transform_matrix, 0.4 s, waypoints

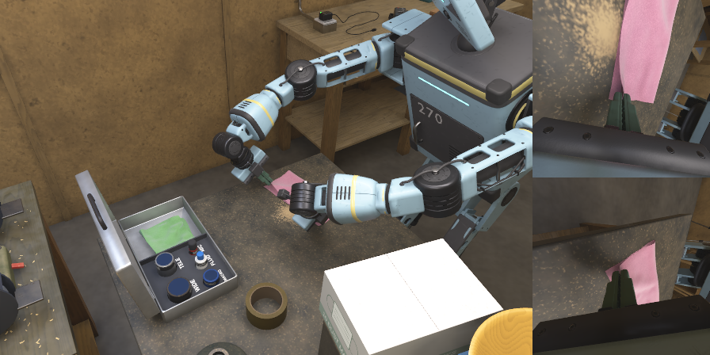R 532 -266 29, -58 11 -81, -81 -15 56, 2. L 485 -48 29, -49 -29 -82, -82 -15 55, 2. Base. Camera 1054 643 930, -38 -66 -65, -87 50 0
right matrix: 0.064 -0.815 -0.576 0.532 -0.983 -0.152 0.107 -0.266 -0.175 0.559 -0.810 0.029; gripper: 0.002
left matrix: 0.284 -0.822 -0.494 0.485 -0.944 -0.149 -0.295 -0.048 0.168 0.550 -0.818 0.029; gripper: 0.002
base: 0.000 0.000 0.000

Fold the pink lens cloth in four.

right matrix: 0.065 -0.821 -0.568 0.535 -0.982 -0.152 0.108 -0.266 -0.175 0.551 -0.816 0.029; gripper: 0.003
left matrix: 0.288 -0.826 -0.484 0.487 -0.943 -0.156 -0.295 -0.047 0.168 0.541 -0.824 0.029; gripper: 0.003
